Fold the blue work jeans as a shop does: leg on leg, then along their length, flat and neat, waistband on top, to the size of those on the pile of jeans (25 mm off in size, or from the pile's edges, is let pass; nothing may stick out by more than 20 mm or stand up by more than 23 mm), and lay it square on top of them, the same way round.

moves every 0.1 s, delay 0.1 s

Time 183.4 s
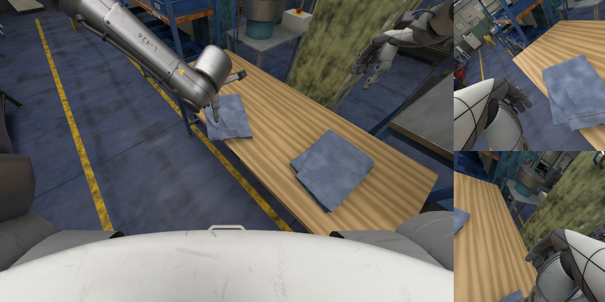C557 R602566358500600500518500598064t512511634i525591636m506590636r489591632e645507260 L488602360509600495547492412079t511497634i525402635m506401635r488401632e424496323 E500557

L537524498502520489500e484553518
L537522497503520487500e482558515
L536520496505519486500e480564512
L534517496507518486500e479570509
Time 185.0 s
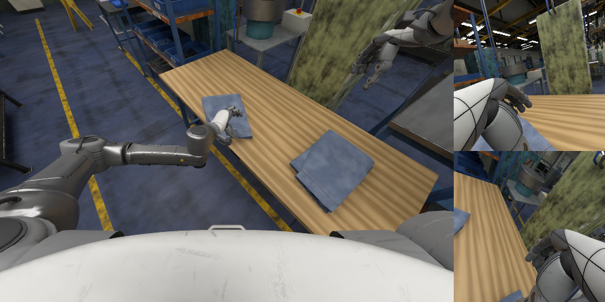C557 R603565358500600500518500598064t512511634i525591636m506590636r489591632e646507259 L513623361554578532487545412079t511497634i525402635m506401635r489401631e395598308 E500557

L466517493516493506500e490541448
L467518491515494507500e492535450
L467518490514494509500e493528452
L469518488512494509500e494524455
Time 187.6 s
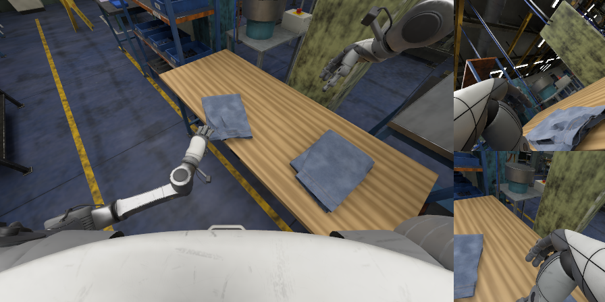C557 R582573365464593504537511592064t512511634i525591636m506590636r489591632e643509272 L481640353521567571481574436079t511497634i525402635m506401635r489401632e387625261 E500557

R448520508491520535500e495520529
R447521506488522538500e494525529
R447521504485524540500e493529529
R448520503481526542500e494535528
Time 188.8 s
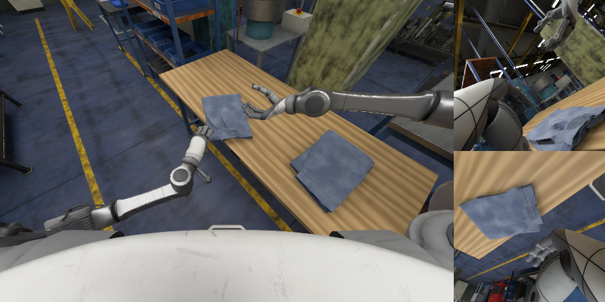C557 R524596373429486569467593486064t512511634i525591636m506591636r489591632e636554298 L481640353521567571481574436079t511497634i525402635m506401635r489401632e387625261 E500557

R488526493457526548500e491562489
R492526492459525548500e491559484
R495525491460524548500e490560478
R499525491462523546500e489558474
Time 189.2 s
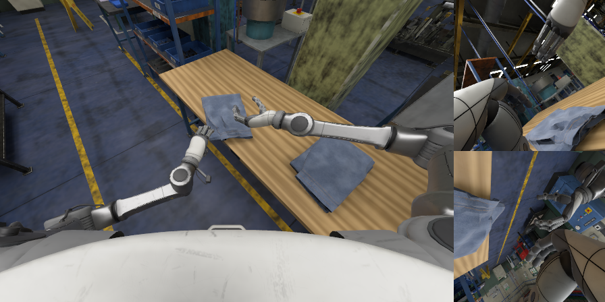C557 R521606373464498593415543468064t512511634i525591636m506591636r489591632e633577295 L481640353521567571481574436079t511497634i525402635m506401635r489401632e387625261 E500557

R502524491464522545500e489553472
R505523491467521543500e488548470
R507522491471520541500e488544469
R509520492474519538500e488538470
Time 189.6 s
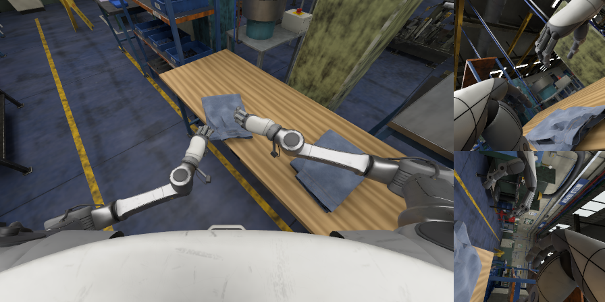C557 R522618370485534593405469496064t512511634i525591636m506591636r489591632e629597284 L481640353521567571481574436079t511497634i525402635m506401635r489401632e387625261 E500557

R510519492477519535500e488533471
R511517493480517531500e488528473
R511516493484515527500e489524475
R510514494487514523500e491520479
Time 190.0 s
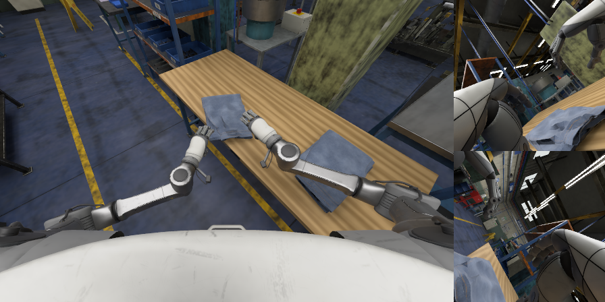C557 R527629367482560578442430541064t512511634i525591636m506591636r489591632e625611272 L481640353521567571482574436079t511497634i525402635m506401635r489401632e387625261 E500557

R509511495490512519500e492515483
R507508495492509515500e494511487
R505505496495506510500e496508491
R503502498498503505500
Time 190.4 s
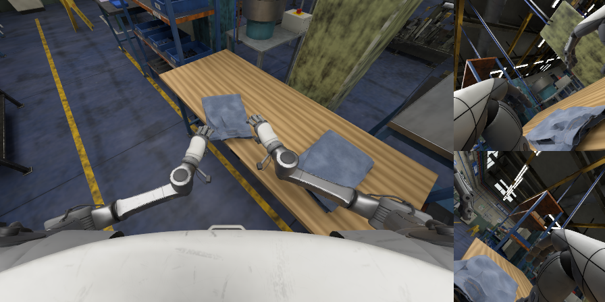C557 R530634365476566571469426559064t512511634i525591636m506591636r489591632e622617265 L481640353521567571482574436079t511497634i525402635m506401635r489401632e387625261 E500557

R501501499
R500500499500501500500
hold
R499499499500500500500
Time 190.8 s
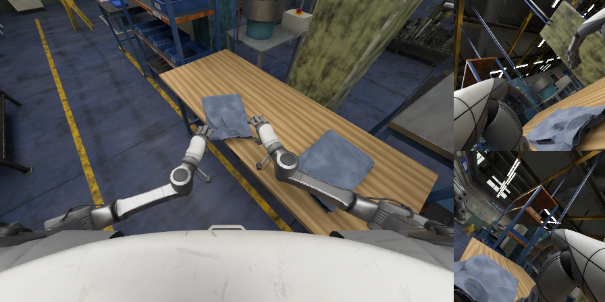C557 R531635364475567570477426563064t512511634i525591636m506591636r489591632e621619263 L481640353521567571481574436079t511497634i525402635m506401635r489401631e387625261 E500557

L500501500t500501500i500498500m500499500r500499500
R500499499 L500506504501500500500t499505500i500495500m500495500r500495500
L501512509502500500500t499508500i500492500m500492500r500492500
L501515512502500499500t498510500i500491500m500490500r500490500
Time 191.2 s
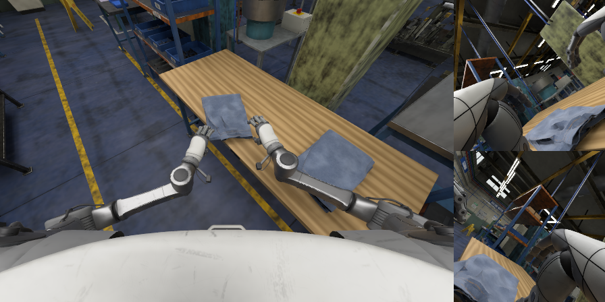C557 R531635364475567570477426563064t512511634i525591636m506591636r489591632e621619263 L481641354521567572482575436083t511498634i525399635m506399635r488399632e388625262 E500557

L502515513502500499500t499508499i500492499m500491500r500491500
L501515513503500499500t499505499
L501515513
L501515513502500499500i500499500e507500511
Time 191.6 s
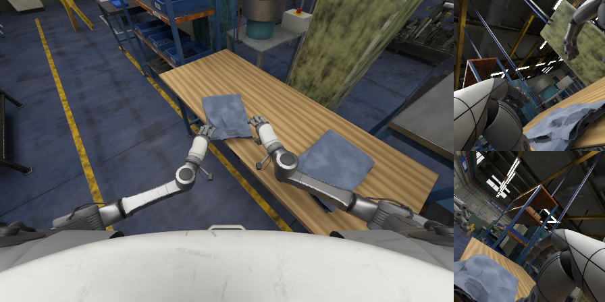C557 R531635364475567570477426563064t512511634i525591636m506591636r489591632e621619263 L481647359521564574482577438104t509509633i525389635m506389635r488388632e391627263 E500557

L502515513502500499500
L502515512503500500500
L501515512502500500500
L501515512502500499500
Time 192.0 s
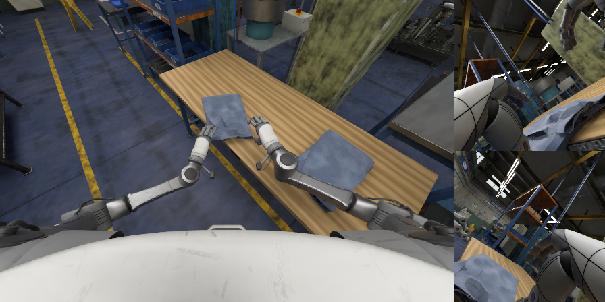C557 R531635364475567570477426563064t512511634i525591636m506591636r489591632e621619263 L482655365522561576483579441104t509510633i525388635m506387635r488387632e394627267 E500557

L501514512502500499500
L501511510
L501507509
L501506508
